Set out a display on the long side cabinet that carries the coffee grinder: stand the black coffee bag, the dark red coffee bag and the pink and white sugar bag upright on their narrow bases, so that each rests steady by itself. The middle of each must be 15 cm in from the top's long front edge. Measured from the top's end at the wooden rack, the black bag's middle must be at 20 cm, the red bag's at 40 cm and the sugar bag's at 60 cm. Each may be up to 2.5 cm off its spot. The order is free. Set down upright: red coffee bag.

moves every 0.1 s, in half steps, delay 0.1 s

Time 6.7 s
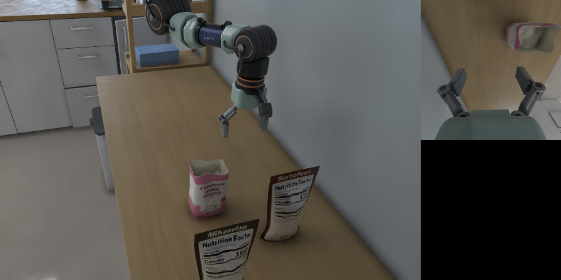C536 R527619425500600500405500468096e475563481

hold
B502505495
B508517482
B514530468
B518538460
B515536462
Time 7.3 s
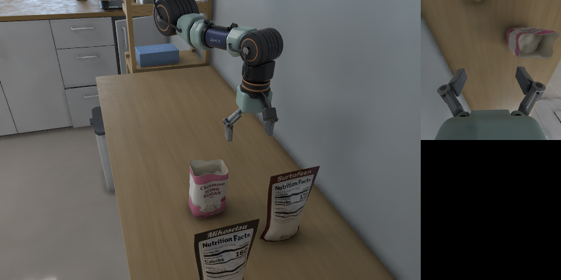C536 R531619419500600500404500474096e480563479

B507524475
hold
hold
hold
hold
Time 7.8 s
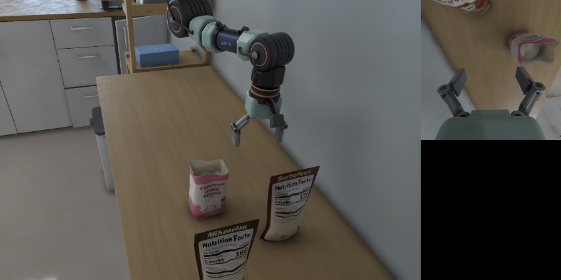C536 R534619414500600500402500480096e489563476

hold
hold
R500498500
Re500508500
Re500520500
Re502528498
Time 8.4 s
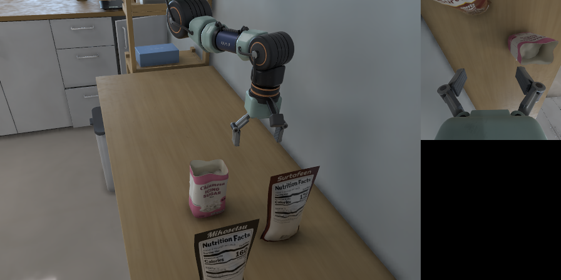C536 R534619414500600500402500479096e489563476

R500500500e502526498
Re502522498
R500502500
hold
hold
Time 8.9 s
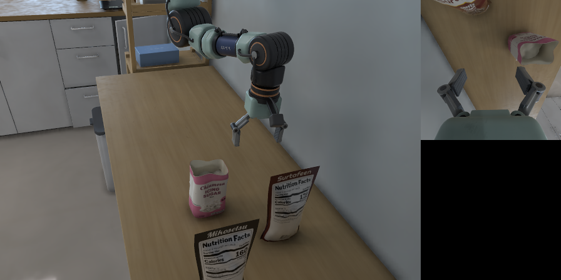C536 R534619414500600500402500479096e489569476

R498476492500506500500
R493454480500512498500
R486460465498524496500
R482482453498534496500
R479496445498538496500
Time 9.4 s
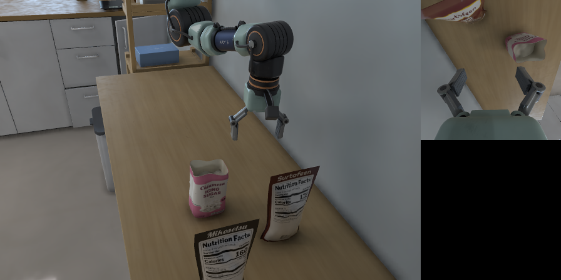C536 R532612409502600499400502492096e490568473

R479498443498538496500
R477500445496538496500
R477500445496538494500
R477500445496538494500
R479498445496538494500
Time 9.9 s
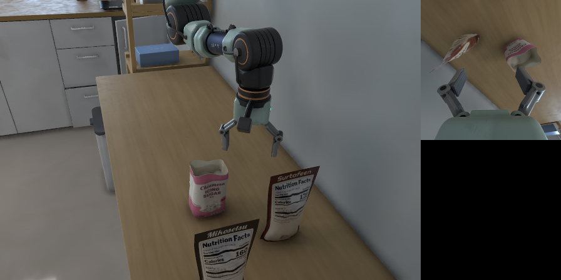C536 R526612394505600495404507527096e489564465

R479498445496538496500
R479500445496538496500
R479500445496538494500
R477500445496538494500
R477498443496538494500
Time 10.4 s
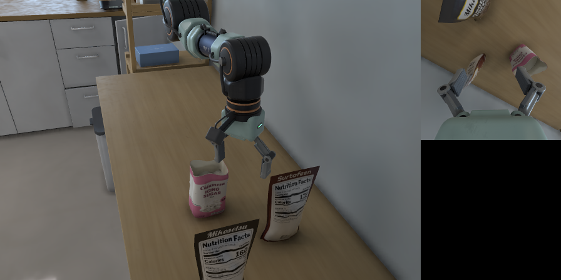C536 R520612379508599490420512559096e488559457

R479498445496538496500
R479500445496540496500
R479500445496538494500
R477500445496536494500
R477498447496536496500
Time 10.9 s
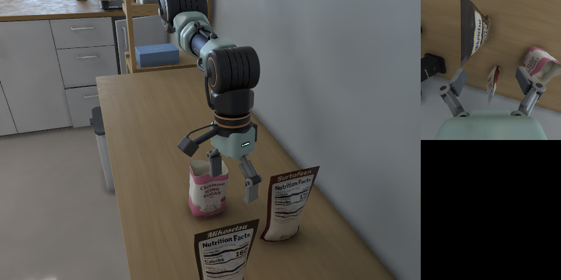C536 R515612364508599485446517583096e487551447

R482498453496532496500
R486498461496528496500
R491498476498518498500
R493500488
R498500496500502500500
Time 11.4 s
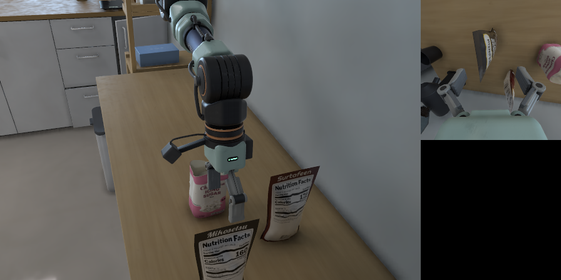C536 R511612355506598481468520593096e487542438

hold
hold
hold
R498528500498500500500
R496552498
R496544500
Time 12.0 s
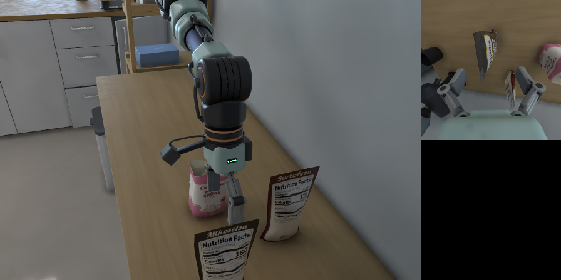C536 R510614354506598481468520593096e487541437

R498522498
hold
hold
hold
R500502500500500500460
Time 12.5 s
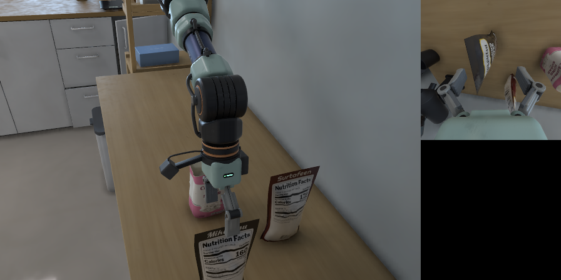C536 R510620354506598480468521593096e487536435

R500502500500500500460
R500500500500500500460
R500500500500500500460
R500500500500500500460
R500500500500500500460
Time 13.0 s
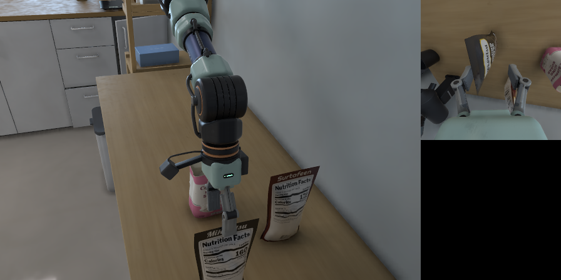C536 R510620354506598480468521593063e487536434

R500500502500500500460
R500500500500500500466
hold
hold
hold
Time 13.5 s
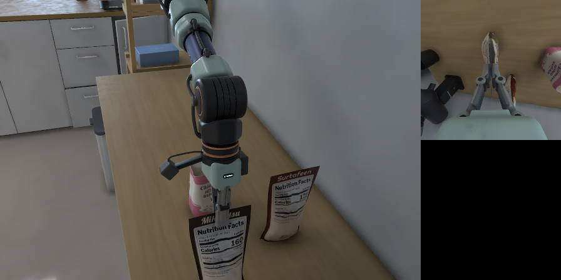C536 R510620354506598480468521593003e487536434

hold
R500496500
R497486512508500502500
R491474528516500505500
R488470541524500509500
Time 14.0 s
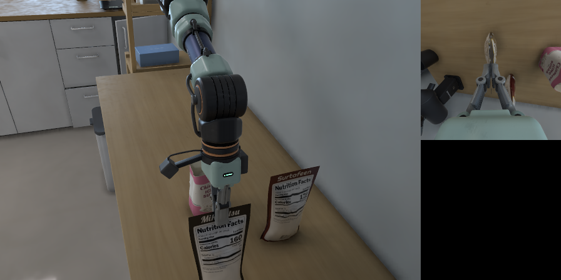C536 R509619355506598483468518593002e487537435

R486478549529500511500
R492486532520500507500
R497492512
R500496502502502500500
hold
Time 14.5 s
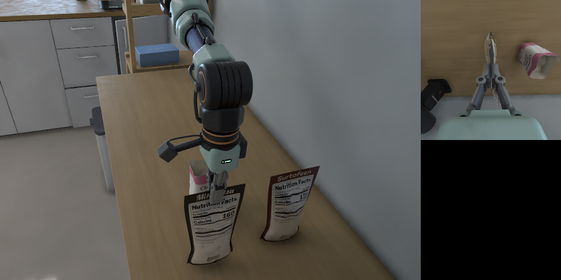C536 R507615364500600499468500595002e487537435

R500498500
hold
hold
R488500509
R471500519
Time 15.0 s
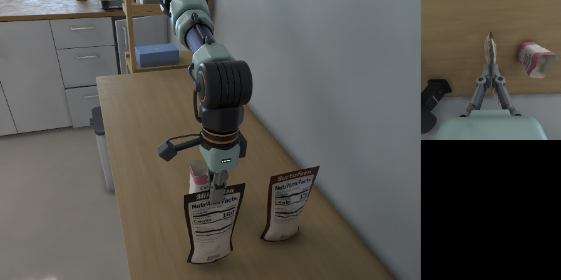C536 R507614364500600500468500595002e487538435

R448504539
R430502549
R419502564
R413500570
R416502578
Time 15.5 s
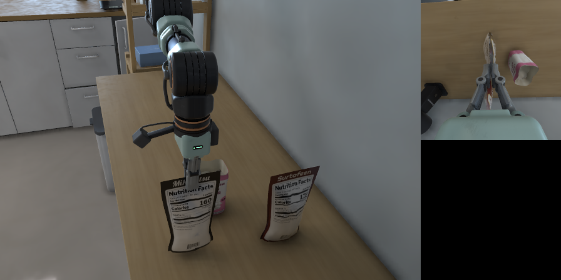C536 R493614374500600499469501595002e478556450

R422502582
R432502587
R440500593
R447500603
R455502606
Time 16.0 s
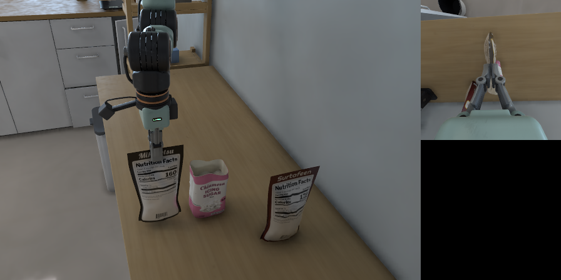C536 R473615397500600499468501595002e469571472

R463502606
R465502610
R467500610
R467500610502498500500
R467502610
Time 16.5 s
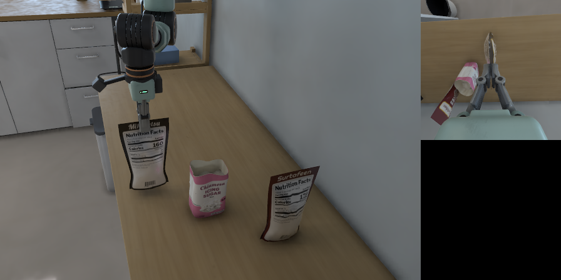C536 R463615425500600499468501595002e467577499

R467502610
R469502608
R467500610
R467500610
R465502608
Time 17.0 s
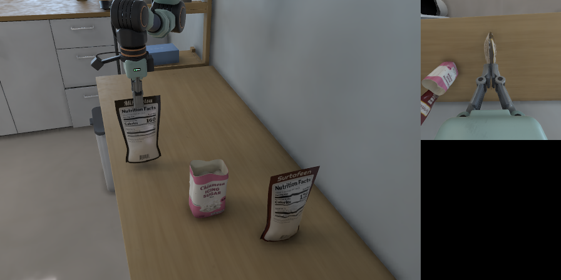C536 R455615454501600499468501595002e472575527

R465502610
R465502610
R467500608
R469500604
R471500600
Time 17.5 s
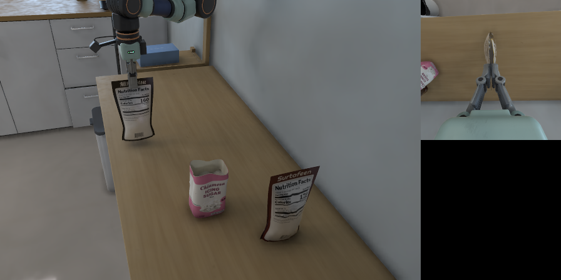C536 R446615483501600498468502595002e497566539

R472502593
R474502593
R476502595
R477500601
R475500611
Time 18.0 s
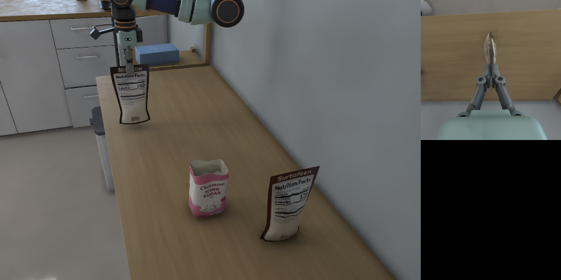C536 R439615508500600498468502595002e515564504

R477500613
R479502615
R480500619
R480500619
R481500615
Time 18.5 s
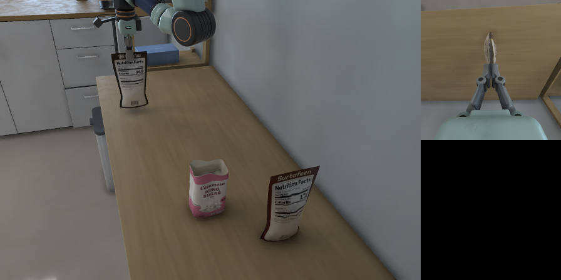C536 R433615537500600499468501595002e489573487

R481500615
R481502607
R483508597
R487516571
R490522549
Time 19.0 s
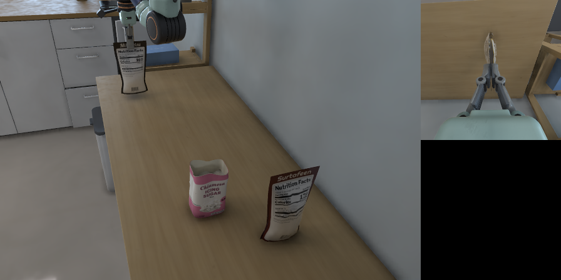C536 R429616565500600499468501595002e469578503

R495520526
R499516512
R498510502
hold
hold
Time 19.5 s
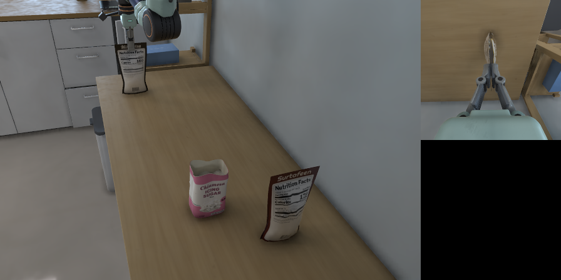C536 R428620571500600500468500595002e467578507

hold
R500502500500500500540
R500500500500500500540
R500498500500500500540
R500496500500500500540
